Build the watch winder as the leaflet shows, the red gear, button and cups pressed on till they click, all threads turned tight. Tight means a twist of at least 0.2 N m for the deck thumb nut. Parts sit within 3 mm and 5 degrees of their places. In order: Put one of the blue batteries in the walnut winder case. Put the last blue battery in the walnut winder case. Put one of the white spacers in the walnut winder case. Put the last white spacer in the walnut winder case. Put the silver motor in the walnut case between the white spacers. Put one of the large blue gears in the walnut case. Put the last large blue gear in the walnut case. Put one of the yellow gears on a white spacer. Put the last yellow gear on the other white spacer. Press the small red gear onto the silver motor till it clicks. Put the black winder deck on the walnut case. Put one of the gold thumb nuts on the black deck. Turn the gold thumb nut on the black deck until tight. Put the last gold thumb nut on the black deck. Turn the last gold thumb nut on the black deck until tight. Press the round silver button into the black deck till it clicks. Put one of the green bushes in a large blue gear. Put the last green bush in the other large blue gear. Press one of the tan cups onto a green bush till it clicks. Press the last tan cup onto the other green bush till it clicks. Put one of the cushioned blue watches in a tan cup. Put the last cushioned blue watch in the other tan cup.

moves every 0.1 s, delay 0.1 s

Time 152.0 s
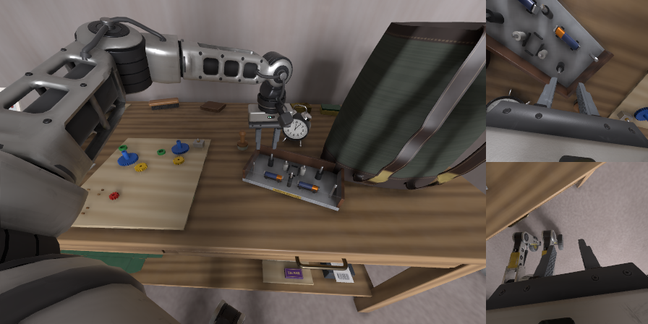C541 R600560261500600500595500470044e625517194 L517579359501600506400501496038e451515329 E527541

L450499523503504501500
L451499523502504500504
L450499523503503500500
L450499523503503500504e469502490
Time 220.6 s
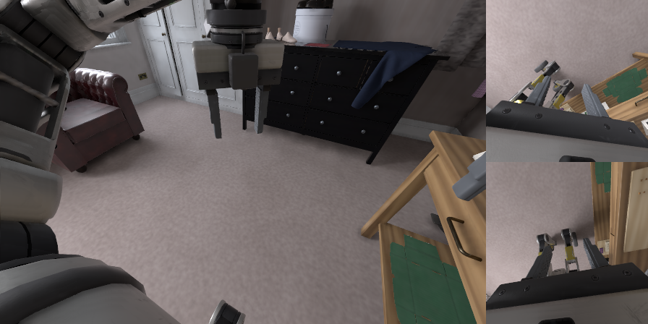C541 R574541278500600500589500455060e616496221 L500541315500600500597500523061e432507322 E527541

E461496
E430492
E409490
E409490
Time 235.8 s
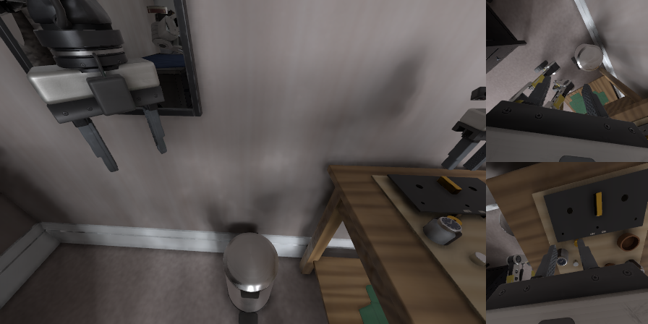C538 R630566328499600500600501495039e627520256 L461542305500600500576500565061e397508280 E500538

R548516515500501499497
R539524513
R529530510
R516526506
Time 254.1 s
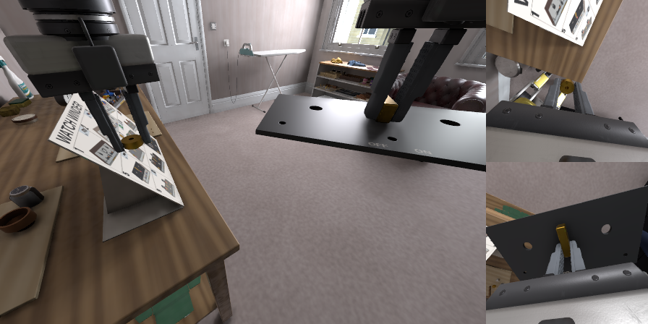C538 R544522299501600500594499466014e603489271 L461535305500600500577501564026e397503275 E500538

B500500416
L500500500 B500500415
B500500414
B500500414
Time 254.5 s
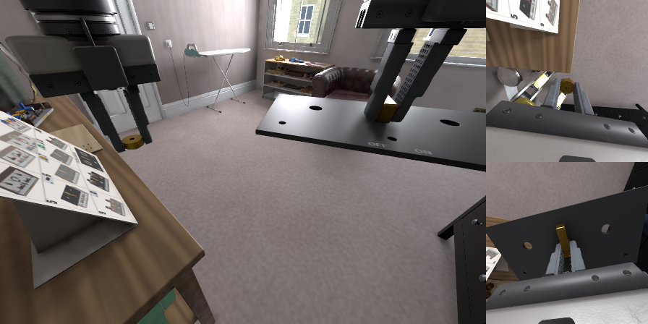C538 R544522299501600500594499466014e603489271 L462535305499600500577501564026e397503275 E500538

B500500413
B500500413
B500500414
B500500416
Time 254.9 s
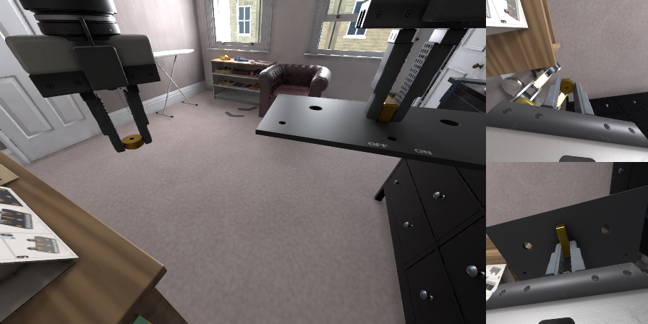C538 R544522299501600500594499466014e603489271 L462535305499600500577501564026e397503275 E500538

B500500417
B500500418
B500500420
B500500423
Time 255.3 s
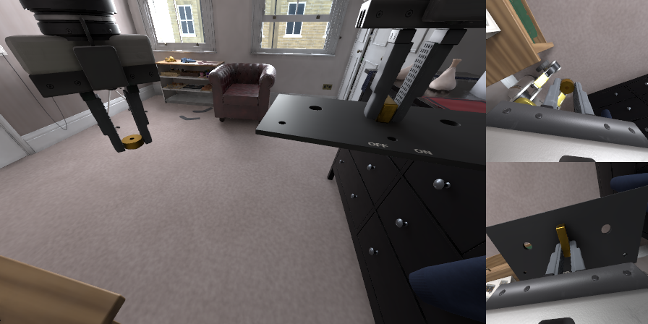C538 R544522299501600500594499466014e603489271 L462535305499600500577501564026e397503275 E500538

B500500426
B500500428
B500500432
B500500436
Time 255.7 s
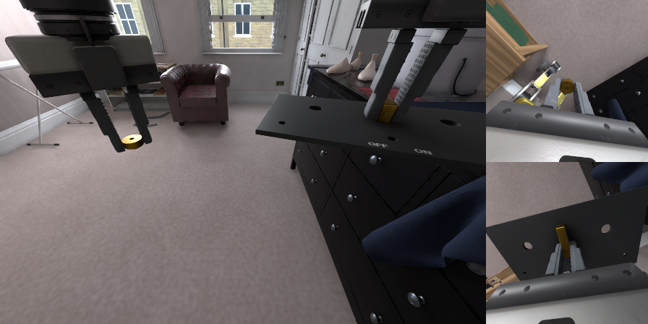C538 R544522299501600500594499466014e603489271 L462535305499600500577501564026e397503276 E500538

B500500440
B500500444
B500500449
B500500454
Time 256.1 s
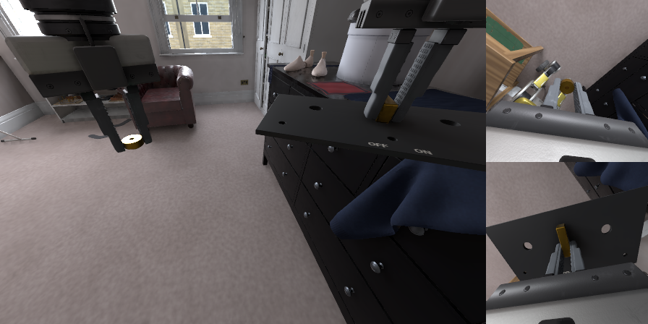C538 R544522299501600500594499466014e604489270 L462535305499600500577501564026e397503277 E500538

B500500459
B500500464
L499500500 B500500469
R499499500 B500500474
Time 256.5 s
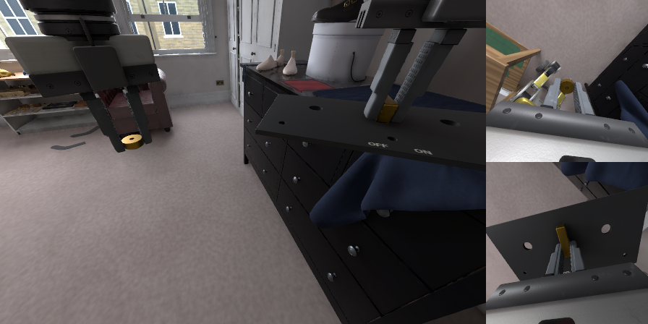C538 R544522299501600500594499466014e604489269 L462535305499600500577501564026e398503277 E500538

B500500480
B500500486
L499500499500499500500 B500500492
B501500498
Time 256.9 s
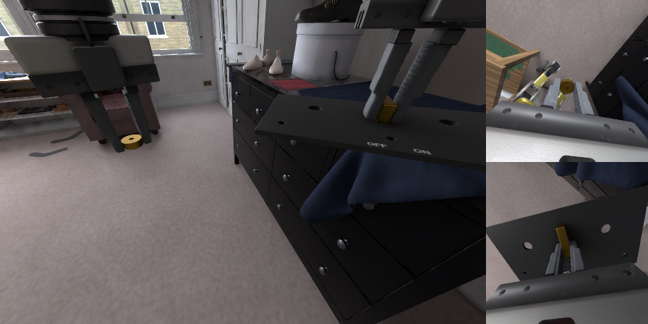C538 R543522299501600500594499466014e604489268 L461535305499600500577501564026e398503278 E500538

B509500507
B521500517
B534501527
R499500503 B545502536
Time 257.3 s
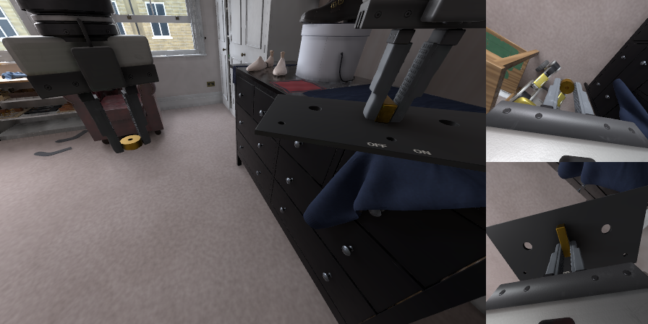C538 R543522299501600500594500466014e605489265 L461535305499600500576500564026e399503278 E500538

B554502543
L499500501 B560502548
B564503551
B564503551
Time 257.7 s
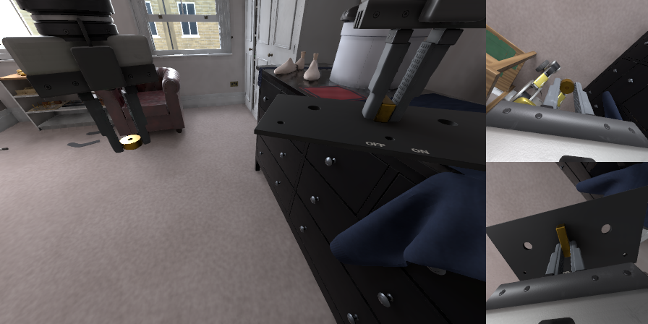C538 R543522299501600500594499466014e605489263 L461535305499600500576501564026e399503277 E500538

B560503549
B554502544
B546502537
B536501529
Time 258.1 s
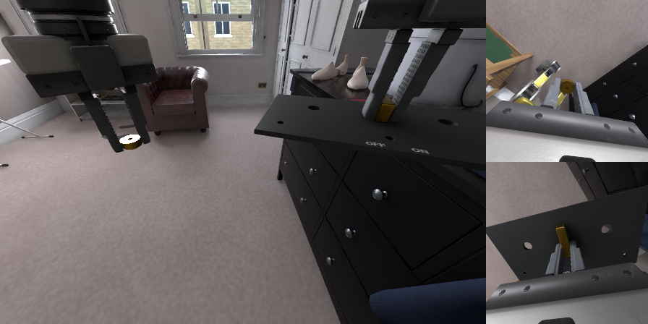C538 R543522299501600500594499466014e605489264 L461535305500600500576501564026e399503277 E500538

B524501520
B511500509
L501499498 B504500504
R501498498 B504500507
